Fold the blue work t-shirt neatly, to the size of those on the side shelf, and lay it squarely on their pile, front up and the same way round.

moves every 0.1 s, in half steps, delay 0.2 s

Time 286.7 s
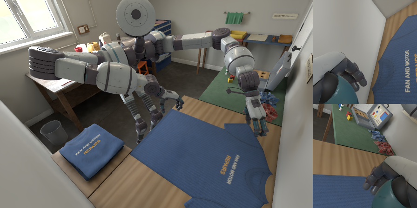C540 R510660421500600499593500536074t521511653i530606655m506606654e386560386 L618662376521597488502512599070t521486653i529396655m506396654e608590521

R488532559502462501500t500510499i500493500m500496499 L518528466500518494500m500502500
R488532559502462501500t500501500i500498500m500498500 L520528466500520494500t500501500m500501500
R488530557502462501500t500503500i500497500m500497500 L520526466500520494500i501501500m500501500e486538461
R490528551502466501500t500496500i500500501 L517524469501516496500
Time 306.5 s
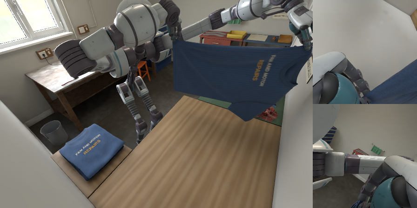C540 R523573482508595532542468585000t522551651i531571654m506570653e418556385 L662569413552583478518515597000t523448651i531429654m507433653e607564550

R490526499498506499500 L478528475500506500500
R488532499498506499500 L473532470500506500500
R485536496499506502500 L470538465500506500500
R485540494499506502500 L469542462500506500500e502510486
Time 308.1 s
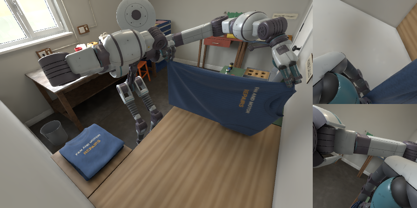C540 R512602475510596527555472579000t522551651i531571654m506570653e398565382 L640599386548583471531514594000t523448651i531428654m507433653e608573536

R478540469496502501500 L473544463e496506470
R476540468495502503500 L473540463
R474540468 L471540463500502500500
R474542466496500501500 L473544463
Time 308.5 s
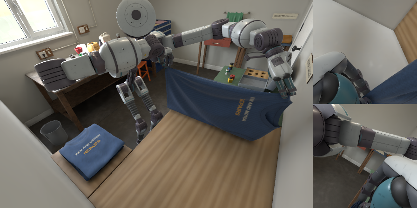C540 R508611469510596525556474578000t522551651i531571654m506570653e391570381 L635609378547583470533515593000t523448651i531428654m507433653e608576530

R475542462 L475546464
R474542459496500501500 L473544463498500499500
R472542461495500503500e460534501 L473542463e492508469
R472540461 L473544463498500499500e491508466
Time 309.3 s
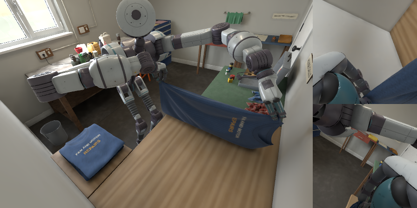C540 R496628454509597521557478579000t522551651i531571654m506570653e374584382 L623626363547583469533516593000t523448651i531428654m507433653e604580517

L503500503499500502500
hold
hold
hold
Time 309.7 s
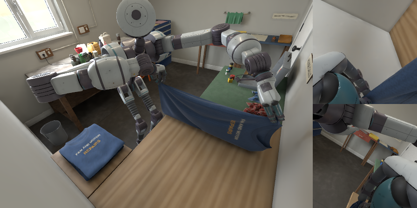C540 R495629453508598520557479579000t522551651i531571654m506570653e373584382 L623627362547583469533516593000t523448651i531428654m507433653e604581516

hold
hold
hold
hold
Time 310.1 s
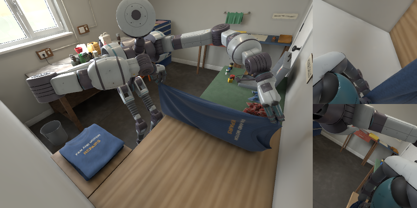C540 R495629453508598520557479579000t522551651i531571654m506570653e373584382 L622628362547583469533516593000t523448651i531428654m507433653e604581516

hold
hold
hold
hold
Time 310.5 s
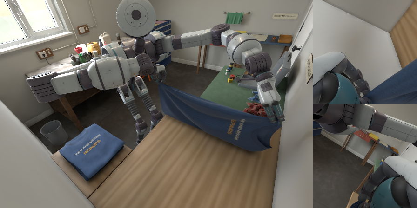C540 R495629453508598520557479579000t522551651i531571654m506570653e373584382 L622628362547583469533516593000t523448651i531428654m507433653e604581516

hold
hold
hold
hold
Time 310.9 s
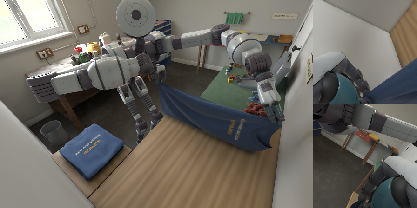C540 R495629453508598520557479579000t522551651i531571654m506570653e373584382 L622627362547583469533516593000t523448651i531428654m507433653e604581516

hold
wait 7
R497504495 L497504497
R494508492 L494508492
R491514487498500499500 L491516487
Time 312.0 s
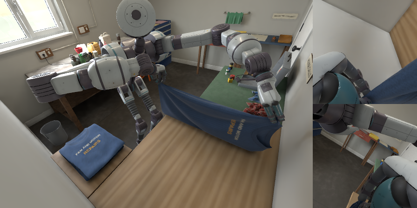C540 R495629453508598520557479579000t522551651i531571654m506570653e373584382 L622627362547583469533516593000t523448651i531428654m507433653e604581516

R488518482 L488520482
R484522477 L483524479500498500500
R481526472 L480528474
R476532466498498501500 L478536469498500499500e490512470
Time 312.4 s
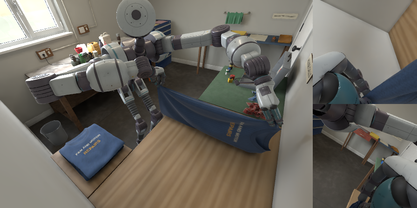C540 R493633450508598519557480580000t522551651i531571654m506570653e371586383 L620631359547583469533516593000t523448651i531428654m507433653e603582514

R473538463 L474542466498500499500e487510465
R473540461498500501500 L475542464
R473540461 L475540464498500501500
R475540464498500499500 L473542463
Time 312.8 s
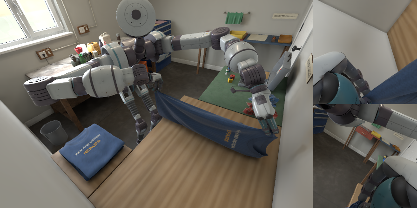C540 R488640443508598519556480580000t522551651i531571654m506570653e365590385 L616639353547583469532517593000t523448651i531428654m507433653e601585507

R475540464498500499500 L475542464
R475540464 L475542464
R473542463 L473542463e480518461
R475542464498500499500 L473540463498500499500
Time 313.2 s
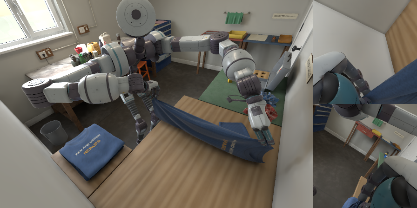C540 R483648435508598518557481580000t522551651i531571654m506570653e357594388 L610647345546583468532518593000t523448651i531428654m507433653e598589500

R475540464 L473540463
R475540464 L475540464
R475542464 L475542464498500501500
R475542462498502499500e475508514 L475542464
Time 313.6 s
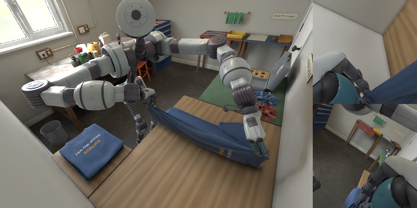C540 R477657428509598517556481580000t522551651i531571654m506570653e351599391 L605656338546583468532518593000t523447651i531428654m507433653e594594492

R475542464e475504514 L475544464
R475540464 L473540463
R473540463 L475542464498500499500e470526465
R475542464 L473540461e467524462
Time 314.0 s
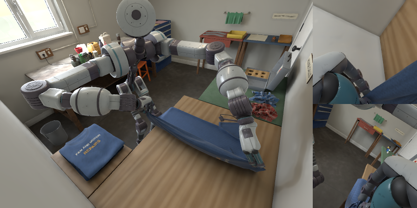C540 R472666420509598517557481580000t522551651i531571654m506570653e346601394 L599665330546583467531519593000t523447651i531428654m507433653e588600484

R475542462498500499500e488500507 L473542463
R473542463 L475542464
R473540461 L475540464498500499500
R474542466 L473542463498500501500
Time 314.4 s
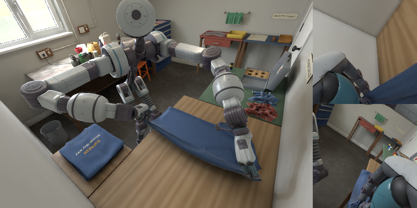C540 R466675413510598516557481580000t522551651i531571654m506570653e343602396 L593673323545583467532520593000t523447651i531428654m507433653e582606476

R475542464498500499500 L475542464
R475540462 L475542462498500499500
R473540461e495500503 L475540462
R475540464e498498501 L473542461498500499500
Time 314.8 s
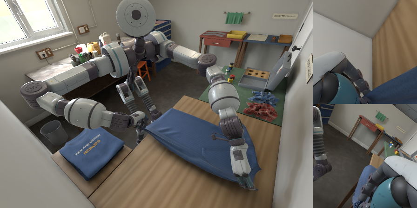C540 R461683405510598516557481580000t522551651i531571654m506570653e341604397 L588682315545583466531521593000t523447651i531428654m507433653e573613469

R475542464 L475540462
R476538466498500499500 L476538466498500499500
R480532469 L480530467496500499500
R484526477 L485524473e441546473
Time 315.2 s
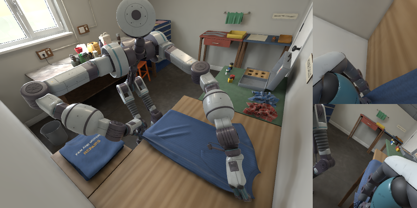C540 R455692398510598516557481580000t522551651i531571654m506570653e340604398 L583691308544583466531521593000t523447651i531428654m507433653e562622461

R487522480 L488520478498500499500e441544475
R490516485 L492518485
R493512490 L493512488
R495506495 L496506493
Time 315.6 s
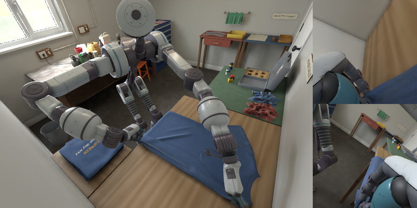C540 R452697393511598515556481580000t522551651i531571654m506570653e340605398 L579696303544583465531523592000t523447651i531428654m507433653e550630455

hold
hold
hold
hold
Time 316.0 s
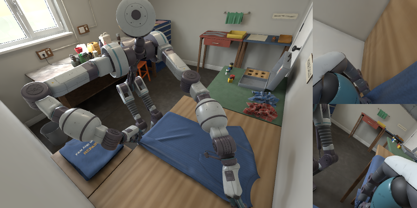C540 R451698392511598515556481580000t522551651i531571654m506570653e340605398 L578697302544582465532523592000t523447651i531428654m507433653e544632453

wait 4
R499502498t502521491i498484493m500494497 L498502499t502480491i498518493m500504498
R495504495t501509497i499491497m500498499 L497504497t500492497i498511497m500501500
R494504490t500493501i499502500m500505501 L497504497t499508501i499499499m499493501
R493502490t500492502i500502501m500503501 L495502496t499508502i499499500m499495502
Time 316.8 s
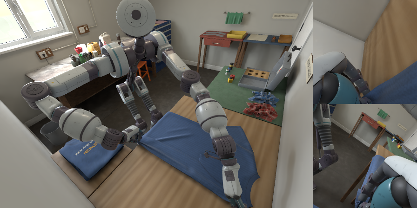C540 R451698392511598515556482580000t521551651i530571654m506570653e340605398 L578697302544582465532523592000t523448651i531428655m506433653e544632453

R493500490t500488502i500506501m500506501 L497500497t499512502i500495500m499491502
R493498490t500493501i500503500m500502500 L494498498t500508502i500497501m500497501
R494496490t500494500i500504500m500504500 L496496499t500508501i500495500m500495500
R496492493t500494500i500506500m500506500 L496492499t500509500i500494500m500494500
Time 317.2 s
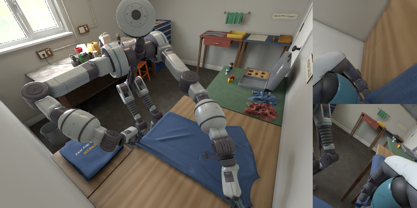C540 R449699390511598515557481580014t521541653i530575655m506575655e340605398 L577697301544582464532523592012t521458653i530426655m505425655e542632452

R495482495t500492500i500509500m500509500 L496484501t500513499i500491500m500491500
R497470495t500490500i500511500m500510500 L497472503i500489500m500490500
R502452499t500489500i500511500m500511500 L495452509t500509500i500489500m500489500
R506442500t500491500i500509500m500509500 L492442512501500502500t500506500i500491500m500491500e558468529
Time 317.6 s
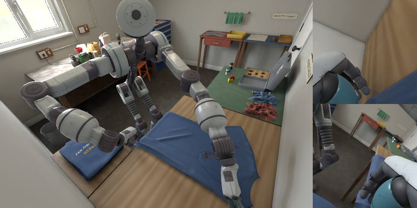C540 R448696388511598515557481580029t521533653i530583655m506583654e339605399 L576695301545582465532523592032t521469653i530418655m505417655e544631453

R506458502i500505500 L497456512
R502484501 L498484506
hold
hold
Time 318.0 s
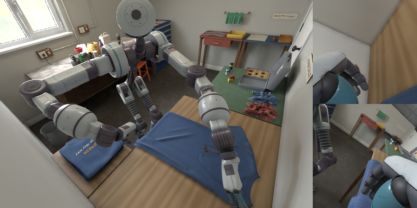C540 R449687388511598515556482581050t521523653i530593655m506593654e337604400 L576686303544583465531522592049t521477653i530407655m505407655e554626457

hold
hold
L499496502
hold
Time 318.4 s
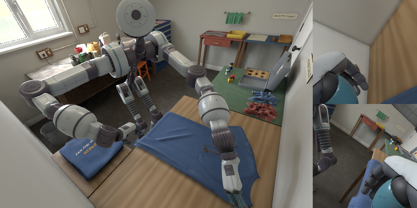C540 R449687388511598515556482580050t521523653i530593655m506593654e337604400 L576686303544583465531522592050t521477653i530407655m505407655e554626457

hold
hold
R503494503 L503494505502502501500
R509488507 L505484512503502503500t500501500i500499500
R516482511498500501500 L511474522505504505500
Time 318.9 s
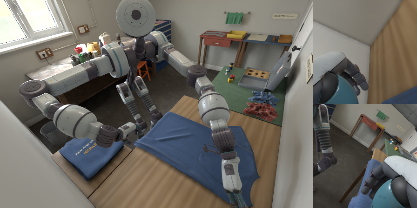C540 R449687388511598515556482580050t521523653i530593655m506593654e337604400 L576685303544583465531522592050t521477653i530407655m505407655e555625457

R522478517t500499500i500501500m500501500 L510470530509504507500m500499500
R528472520495500503500 L516464538510506507500
R529466523 L517456542514508510500t500502500i500499500m500498500
R532464526495500503500t500499500i500501500m500501500 L521452545514508510500
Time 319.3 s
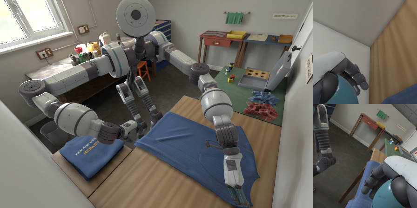C540 R452684390510599514557483581050t521523653i530593655m506594654e338603400 L577681307541585467533520592051t521478653i530406655m505406655e561623461

R532466526495502503500t500498500i500501500 L520452547515508513500i500499500
R532468526e513494489 L520458547516506511500i500499500
R532470526498500501500i500501500m500501500e515492490 L520460547514506510500i500499500m500499500
R532472528497500503500e518490486 L520464547514506510500i500499500
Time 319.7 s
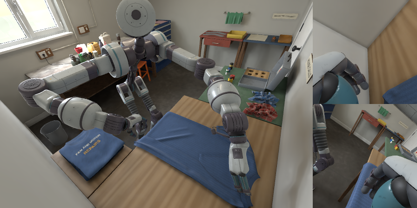C540 R458677395507599510557487581053t521522653i530595655m506595654e340600398 L581672316534590473537514592054t521479653i530405655m505405655e570618467

R532472528495500503500i500501500m500501500 L523466550514506510500
R531476530 L521470550512506510500
R531478530498500501500 L523474552512506510500t501501501
R531480531498500501500 L523478552510506509500e533486532
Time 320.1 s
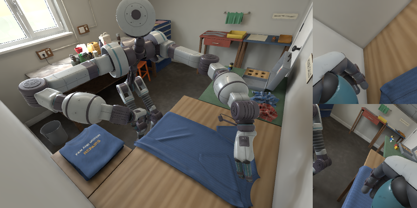C540 R465671400505600508558491581055t521521653i530595655m506596655e344598395 L584665326527594480540507591055t521479653i530404655m505404655e577613472

R533484532498500501500t500499500i500501500 L525480553510504509500t500501500
R532488534498500501500 L526484555508504508500
R532488534 L526486555508504508500i500499500
R531490536 L526492555508504508500
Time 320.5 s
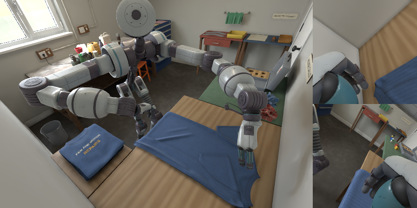C540 R472667406504600506558493581055t521520653i530596655m506596655e349595392 L589660337521597486543504590056t521480654i530404655m505404655e584611479

R531492538499500502500m500501500 L526496555506502508500
R531496538498500501500 L526498557506502508500e532498548
R531498538 L529500558505502505500m500499500
R530500540 L529500560505504505500
